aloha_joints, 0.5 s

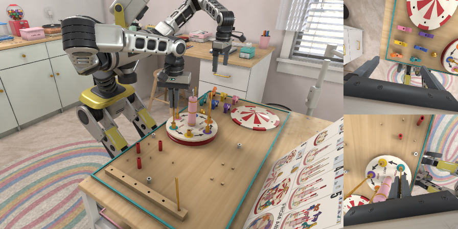R joints 123 34 -114 114 -66 77 139, 377 -114 140, 0 0 -100, -93 -37 0, 5. L joints -26 132 33 113 124 -76 40, 384 270 185, 0 0 -100, 0 -100 0, 110. Torso joints 221. Base. Camera 793 -739 527, -49 72 -50, 83 56 0
[-0.458, 2.299, 0.571, 1.967, 2.169, -1.328, 0.692, 1.00, 2.151, 0.598, -1.983, 1.992, -1.159, 1.338, 2.433, 0.05, 0.221, 0.000, 0.000, 0.000]

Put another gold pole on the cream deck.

[-0.459, 2.300, 0.571, 1.966, 2.169, -1.328, 0.692, 1.00, 2.129, 0.596, -1.999, 2.002, -1.188, 1.312, 2.444, 0.00, 0.221, 0.000, 0.000, 0.000]
